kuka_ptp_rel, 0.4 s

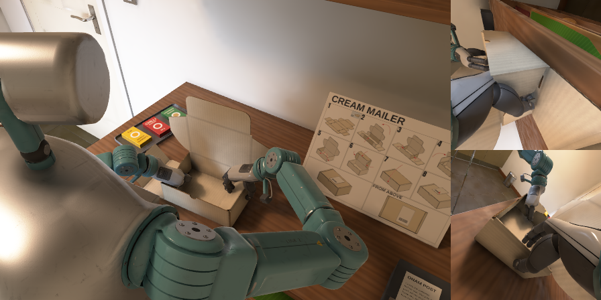R joints 57 37 -68 89 91 -54 -56, 466 -94 56, 9 9 -99, -1 100 9, 42, tips 15 20 124, 21 76 126, 4 77 125. L joints 17 32 -42 112 21 -47 -51, 462 117 19, 70 16 -70, -11 99 11, 0, tips 14 -37 124, 21 -49 124, 6 -50 124. Torso joints 372. Base. Camera -127 -419 847, 63 39 -68, 50 -86 -3

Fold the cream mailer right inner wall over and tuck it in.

R: PTP_REL {A1 0.94, A2 1.06, A3 -3.85, A4 3.28, A5 -7.20, A6 3.29, A7 4.60}
R: GRIP(30.8)
R: SET_thumb({thumb_x -0.1, thumb_y 3.8, thumb_z -1.0})
R: SET_index({index_x -0.1, index_y -3.6, index_z -1.3})
R: SET_middle({middle_x 0.0, middle_y -2.5, middle_z -1.0})
L: PTP_REL {A1 -0.02, A2 -0.04, A3 -0.04, A4 -0.19, A5 -0.01, A6 0.15, A7 -0.04}
SET_torso({t1 0.8})
